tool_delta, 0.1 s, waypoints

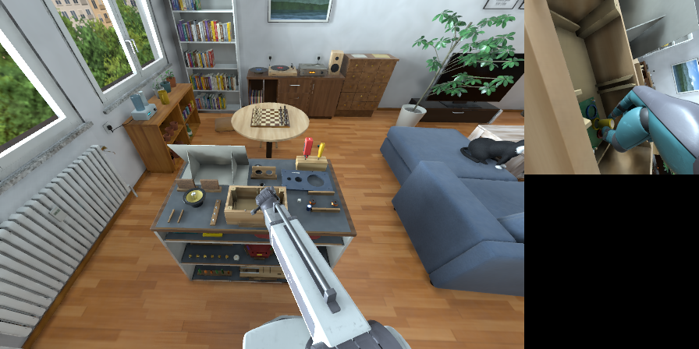R 49 806 639, 42 89 16, -36 0 93, 0, tips 16 36 121, 16 64 122, 7 32 70, -8 29 64, -17 31 56. Base. Camera 879, 0 69 73, 100 0 0

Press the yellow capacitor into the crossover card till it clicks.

R502501505500500500501t501512496i502488497m500500500r500500499l500499501 B500500500
